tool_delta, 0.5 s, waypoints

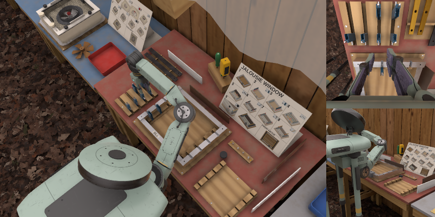R -279 1371 988, 0 100 -1, 77 1 64, 30. Base. Camera 1520, -11 85 52, 99 12 0

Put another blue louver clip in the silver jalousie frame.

R610493534499501500500
